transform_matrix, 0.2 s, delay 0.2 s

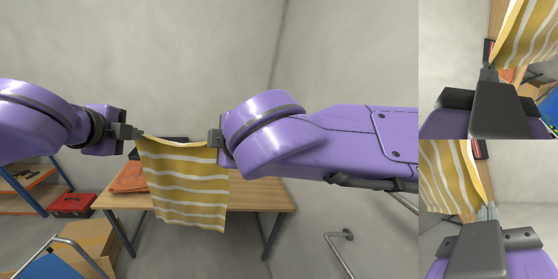R 431 -30 1399, 85 14 -51, 52 -8 85, 5. L 462 195 1401, 84 -12 -52, -52 7 -85, 2. Base. Head 0 30. Camera 131 1 1573, 87 0 -49, 0 -100 0
right matrix: -0.078 0.518 0.852 0.431 0.987 -0.078 0.139 -0.030 0.139 0.852 -0.506 1.399; gripper: 0.005
left matrix: -0.140 -0.519 0.843 0.462 -0.990 0.073 -0.119 0.195 0.000 -0.852 -0.524 1.401; gripper: 0.002
base: 0.000 0.000 0.000
head: 0.000 0.524

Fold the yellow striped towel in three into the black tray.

right matrix: -0.078 0.525 0.848 0.440 0.987 -0.078 0.139 -0.031 0.139 0.848 -0.512 1.396; gripper: 0.000
left matrix: -0.140 -0.525 0.839 0.471 -0.990 0.073 -0.119 0.195 0.001 -0.848 -0.531 1.397; gripper: 0.005
base: 0.100 0.000 0.002
